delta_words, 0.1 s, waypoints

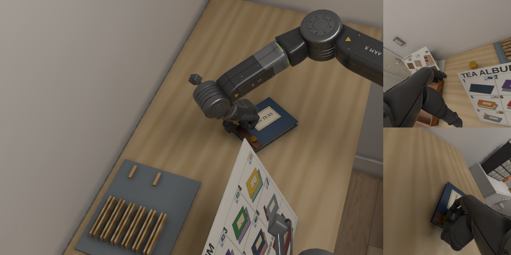R 105 1096 889, 0 100 0, 84 0 54, 4, tips 16 34 106, 18 59 108, 7 45 63, -10 42 56, -22 42 51. L 32 798 239, 0 100 0, 99 0 13, 96, tips 15 12 123, 21 -106 124, 4 -106 125, -13 -107 122, -28 -104 102. Base. Camera 1116, -2 78 63, 100 2 0

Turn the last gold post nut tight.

R left 2 away 4 ccw 1 close 4t504511495i503488493m500499501r501499500l501499501 L away 1 tipaway 0 B500500500
